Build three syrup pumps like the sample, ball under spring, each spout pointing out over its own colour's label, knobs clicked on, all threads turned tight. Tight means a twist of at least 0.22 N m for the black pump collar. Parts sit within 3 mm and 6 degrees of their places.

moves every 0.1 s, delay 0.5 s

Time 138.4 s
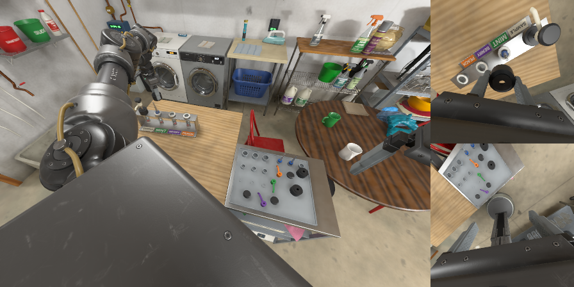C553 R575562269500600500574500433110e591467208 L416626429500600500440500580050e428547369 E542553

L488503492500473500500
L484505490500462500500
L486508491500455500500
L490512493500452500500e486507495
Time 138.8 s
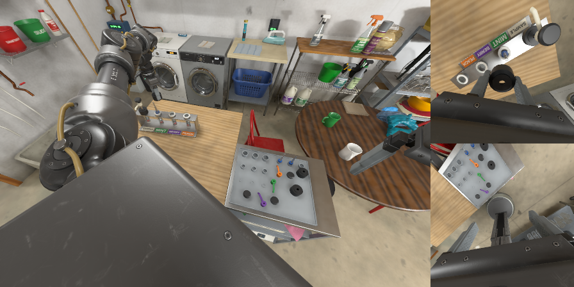C553 R575562269500600500574500433110e591467208 L415626429500600500438500578050e428547369 E542553

L495515496500454500500e491508497
L499516499500457500500e499509500
L501514500500461500500e502509502
L501512500500462500500e502507501
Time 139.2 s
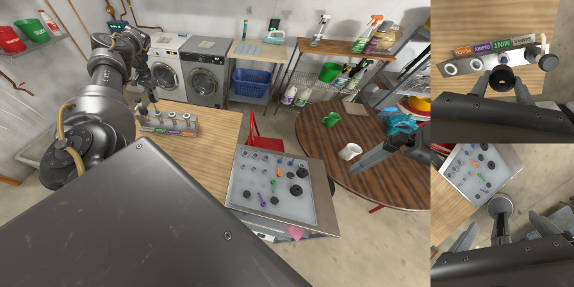C553 R575562269500600500574500433110e592467208 L410629426500600500408500538050e421549367 E542553

L500512500500460500500e501505500
L501513500500457499500e502506500
L501511500500461500500e503508500
L501509500501469500500e501510500
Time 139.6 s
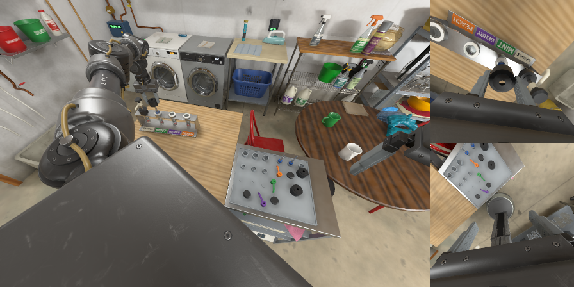C553 R575562269500600500574500433110e592467208 L409635425500600500403500476050e420553366 E542553

L501509500501477500500e502511500
L500509499500483500500e504507501
L500509499500487500500
L500506500500490500500
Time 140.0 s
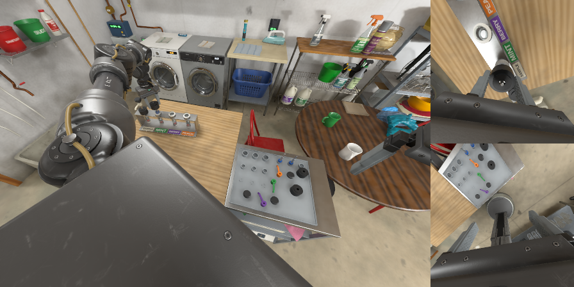C553 R575561269500600500574500433110e591467208 L409640425500600500432500427050e421555366 E542553

L499504499500494500500
hold
hold
hold
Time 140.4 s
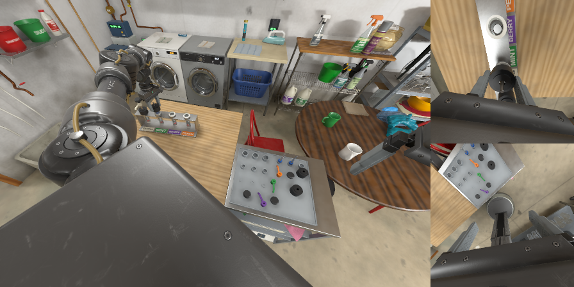C553 R575562269500600500574500433110e592467208 L409644425500600500455500411050e422559366 E542553

L501502499
L502505499
L501507499
L501506500
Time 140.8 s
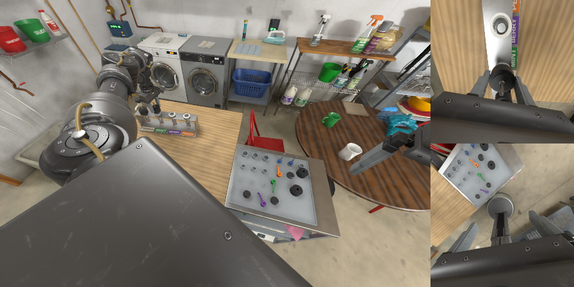C553 R575562269500600500574500433110e592467208 L409646425500600500460500408050e422560367 E542553

L500505500
L500504500500502500500
L500504500500510500500
L501504500500521500500
L501503500500537500500
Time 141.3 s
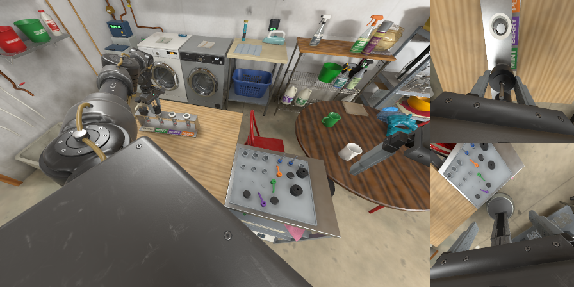C553 R575562269500600500574500433110e592467208 L409648424500600500460500408050e422562366 E542553

L500501500500551500500
L500499500500559500500
L500499500500561500500
L500499500500560500500
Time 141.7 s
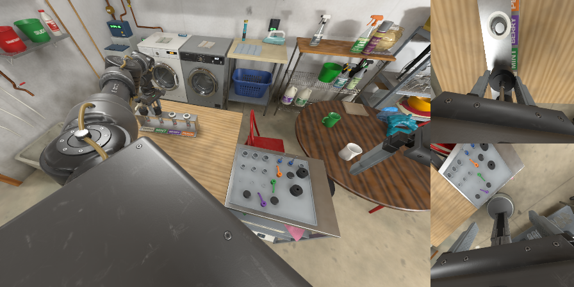C553 R575562269500600500574500433110e592467208 L409650424500600500451500413050e423563367 E542553

L500499500500560500500
L500499500500560500500e499497500
L500499500500560500500e501501500
L500499500500559500500
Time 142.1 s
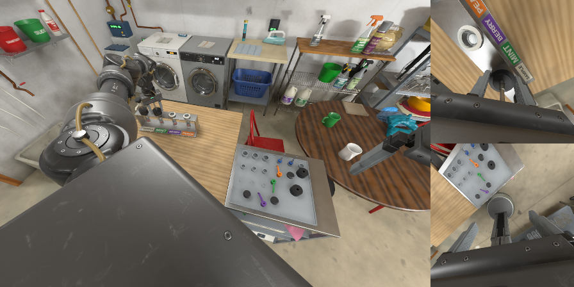C553 R575562269500600500574500433110e592467209 L410651424500600500405500469050e421561366 E542553

L500499500500560500500e501500500
L500499500500560500500
L501499500500561500500e501501500
L501499500500561500500
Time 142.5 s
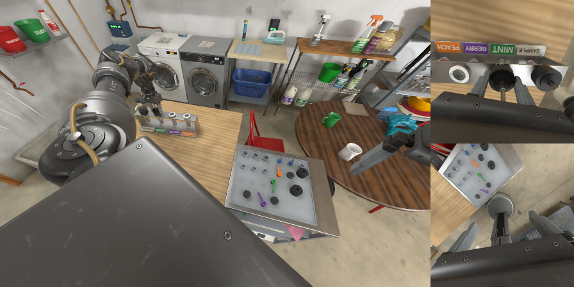C553 R575562269500600500574500433110e592467208 L409651424500600500415500553050e420559366 E542553

L501499500500560500500e501501500
L501499500500560500500
L501500500500560500500e501500500
L501500500500560500500e501501500
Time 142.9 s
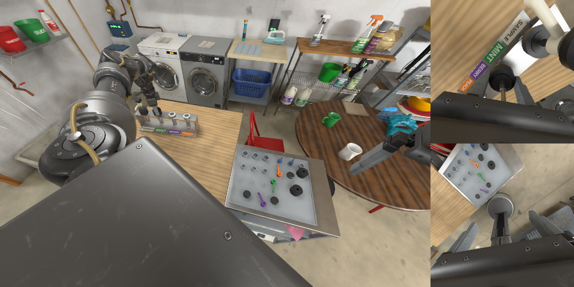C553 R575562269500600500574500433110e592467208 L409651424500600500486500599050e420559366 E542553

L501500500500560500500e501501500
L500500500500561500500e500500500
L500500500500560500500e500500500
L500500499500560500500e499501500
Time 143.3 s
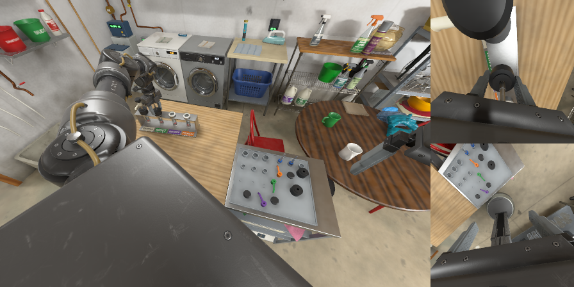C553 R575562269500600500574500433110e592467208 L409651424500600500568500574050e420559366 E542553

L500500500500560500500e501502500
L500499500500560500500e501501500
L501499500500560500500e500499500
L500499500500561500500
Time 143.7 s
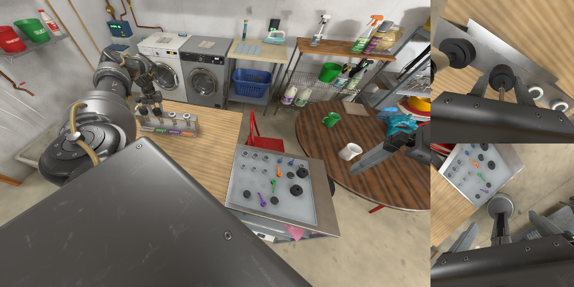C553 R575562269500600500574500433110e592467208 L409651425500600500600500496050e421559366 E542553

L500500500500557500511
L500499500500536500500
hold
L500500500500502500500
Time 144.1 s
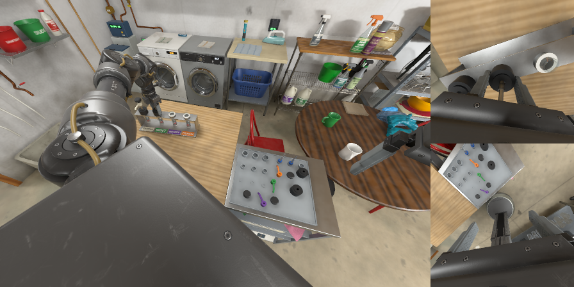C553 R575562269500600500574500433110e592467208 L409651425500600500561500421050e421559366 E542553

hold
hold
hold
hold
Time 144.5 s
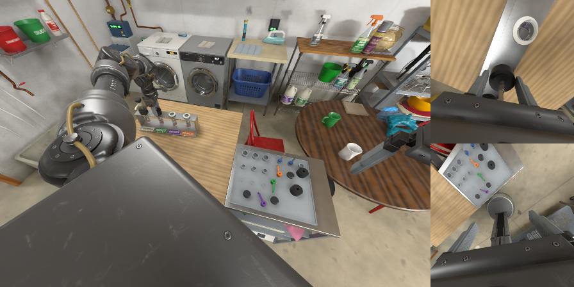C553 R575562269500600500574500433110e591467208 L409651425500600500501500400061e420557366 E542553

L501500500500477500500
L501500500500453500500
L500500500500443500500
L499500500500443500500
L500499499500443500500
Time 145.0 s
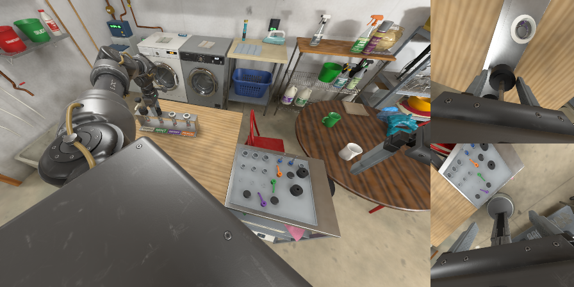C553 R575562269500600500574500433110e591467208 L409651425500600500500500400061e420557366 E542553

L500499499500443500500
L500500499500443500500
L500500499500443500500
L500500500500443500500e504503501
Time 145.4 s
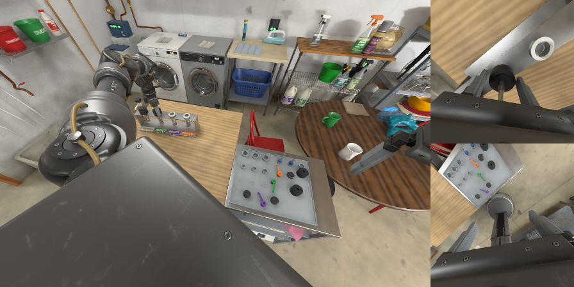C553 R575562269500600500574500433110e591467208 L410651425500600500568500426061e421560366 E542553

L500500500500442500500e501500500
L500500500500442500500e501500500
L500499500500443500500e502501500
L500499500500443500500e500500500
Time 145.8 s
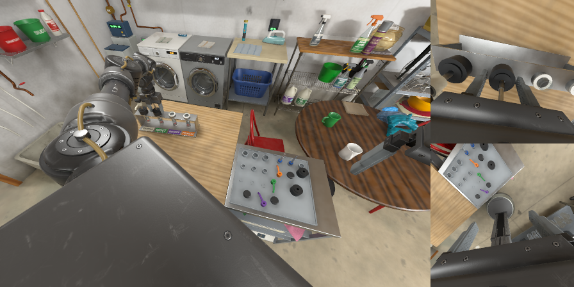C553 R575562269500600500574500433110e591467208 L409651424500600500600500501061e423564367 E542553

L500500499500443500500e498500500
L500500499500443500500e499500501
L500499500500443500500e500499500
L501499500500443500500e500499500
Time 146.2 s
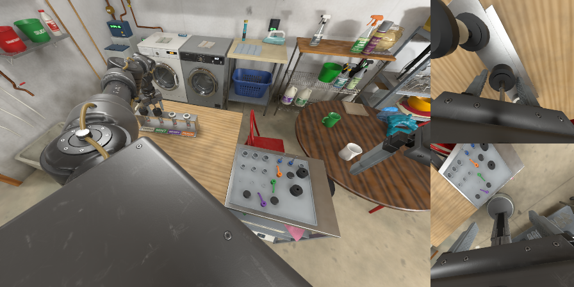C553 R575562269500600500574500433110e592467208 L409651425500600500566500575061e424564367 E542553

L501500499500442500500e500501500
L500500499500442500500e501501500
L500500500500442500500e501499500
L500499500500443499500e500499500
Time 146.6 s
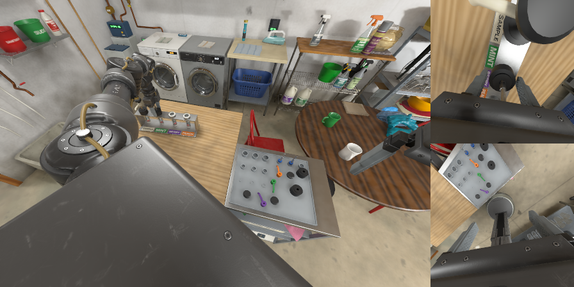C553 R575562269500600500574500433110e592467208 L409651425500600500489500599061e424564367 E542553

L500500499500443499500e498500500
L499500500500442500500e499500500
L500499500500442500500e500500500
L501499500500442500500e501500500
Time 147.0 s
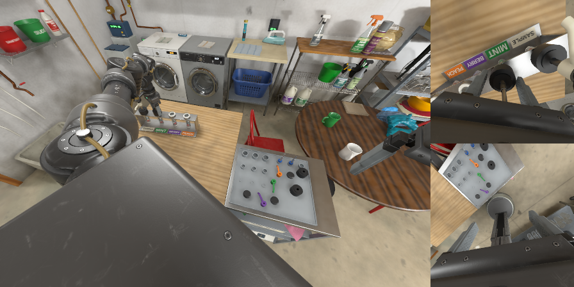C553 R575562269500600500574500433110e592467208 L409651425500600500418499557061e424564367 E542553

L500500499500442500500e502502501
L500500500500443500500e508505502
L500500500500446500485
L501500500500466500500
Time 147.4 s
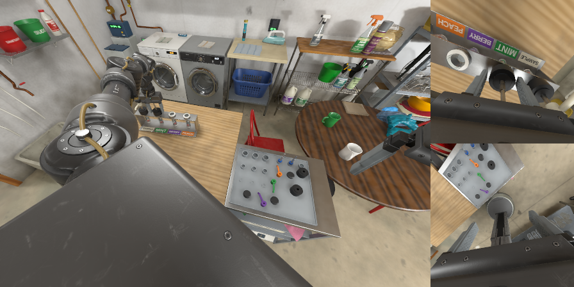C553 R575562269500600500574500433110e591467208 L410651425500600500402500478061e424564367 E542553

L501500499500487500500
hold
L500499500
hold
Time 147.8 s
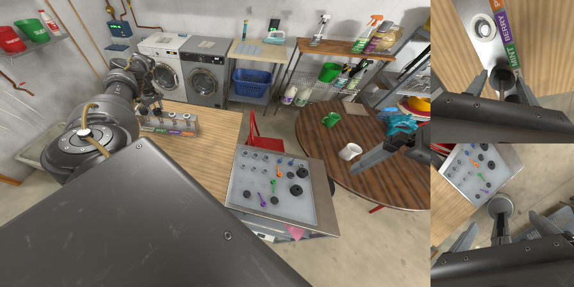C553 R575562269500600500574500433110e592467208 L409651425500600500450500414061e427566368 E542553

L500499500500500500495
hold
hold
L500499500500524500500
